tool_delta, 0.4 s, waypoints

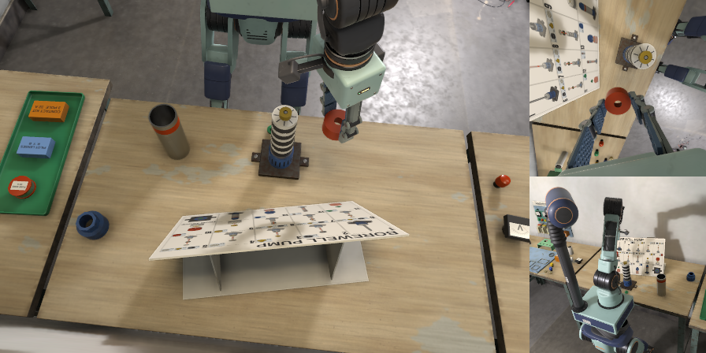R 138 530 343, 13 99 6, -41 0 91, 51. Base. Camera 784, 1 92 40, 100 -1 0

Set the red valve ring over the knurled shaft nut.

R559565489497501486492 B500500500
